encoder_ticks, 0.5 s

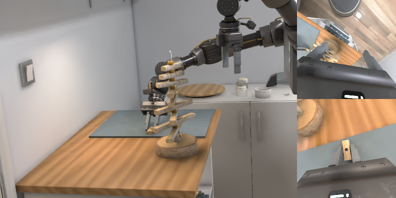R joints 79 6 -98 43 -41 30 -127, 691 12 27, 8 70 -71, 99 -12 0, 25. L joints 146 42 -109 139 -71 42 -153, 342 259 322, 0 0 -100, -34 94 -1, 110. Torso joints 742. Base. Camera 303 1804 611, 21 -95 -24, -98 -19 -8
2942,2120,932,2532,1579,2389,600,25,3714,2531,809,3631,1237,2524,307,110,742,0,0,2048

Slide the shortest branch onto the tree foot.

2964,2140,949,2580,1562,2369,619,0,3715,2531,810,3632,1237,2524,308,110,742,0,0,2048
